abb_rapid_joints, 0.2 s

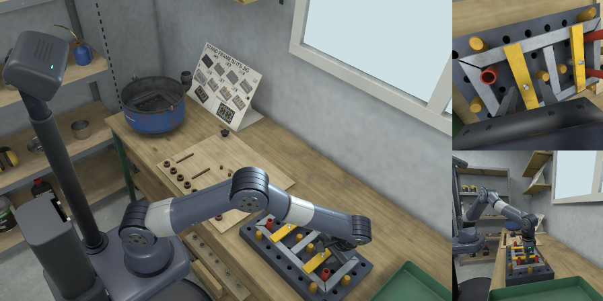R joints 44 64 45 13 84 -47, 508 -360 94, 0 32 -95, 0 95 32, 46. Torso joints 463. Base. Camera -157 -660 1169, 46 56 -68, 78 -63 1
MoveAbsJ [43.9,63.8,45.5,13.3,84.1,-47.1], vmax, fine, tool0;
g_MoveTo 45.9;
Set_torso [463.5];
Set_base [0.0,0.0,0.0];

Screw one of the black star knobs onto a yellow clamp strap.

MoveAbsJ [42.6,59.8,46.6,13.5,86.8,-45.2], vmax, fine, tool0;
g_MoveTo 55.7;
Set_base [0.0,-0.1,0.0];
